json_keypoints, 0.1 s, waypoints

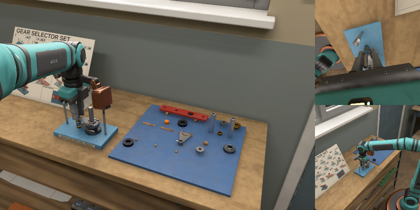R 579 13 77, -1 0 -100, 96 -29 -1, 24. Base. Camera -205 -327 619, 85 6 -52, 9 -100 3
{"arm": {"points": [580.6, 12.9, 196.6, 558.1, 19.1, 76.8, 600.3, 6.1, 76.4]}, "base": [0.0, 0.0, 0.000]}

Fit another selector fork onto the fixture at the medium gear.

{"arm": {"points": [579.5, 12.6, 198.5, 554.6, 19.7, 78.6, 603.6, 5.1, 78.5]}, "base": [0.6, 0.1, 0.000]}
